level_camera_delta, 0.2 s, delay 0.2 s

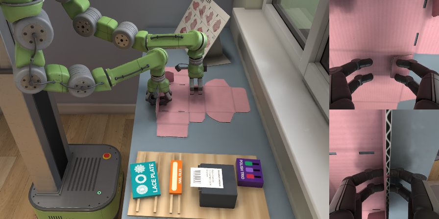R -28 880 1116, 2 99 15, -100 1 6, 0, tips 18 -6 129, 18 8 129, -18 9 129, -18 -6 130. L 140 860 1184, 6 100 0, 5 0 100, 45, tips 18 31 130, 18 -31 130, -18 -31 130, -18 31 131. Base. Camera 1623, 0 64 77, 100 0 0

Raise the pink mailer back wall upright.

R497516499499499502500t500516487i500472479m500475482r500528478 L501504497500500500500t500500501i500500500m500500500r500500500 B500500500
